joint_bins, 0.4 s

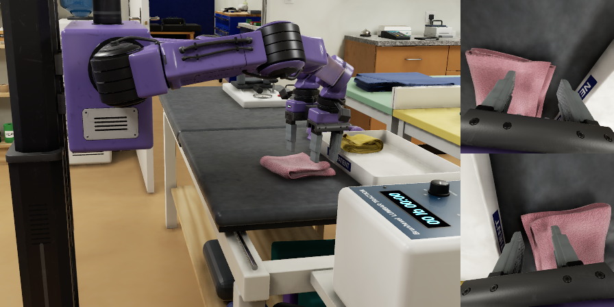R joints 101 9 65 67 -40 -86 -24, 568 -16 48, -5 5 -100, -99 -17 4, 44. L joints 86 27 90 83 -58 -103 8, 546 74 52, -3 -7 -100, 99 17 -4, 66. Torso joints 597. Base. Camera 38 -1263 439, 22 94 -28, 98 -22 1

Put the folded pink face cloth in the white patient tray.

135 130 129 132 131 126 130 119 133 129 128 130 129 127 129 179 128 128 128 128
